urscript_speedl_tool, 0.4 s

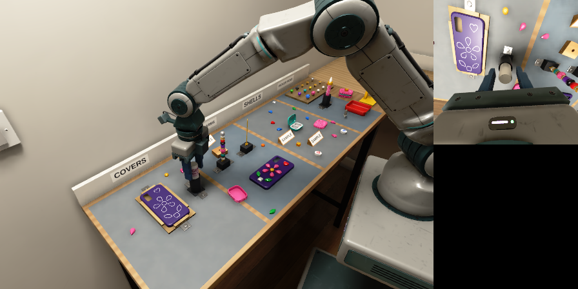R -83 529 576, 0 100 0, 48 1 88, 46. Base. Camera 611, -2 61 79, 100 4 0

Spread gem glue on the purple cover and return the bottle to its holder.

speedl(in_tool([0.001, -0.001, 0.002, 0.00, 0.00, 0.00]), a=5)
rq_move(200)
set_base([0.000, 0.000, 0.000])
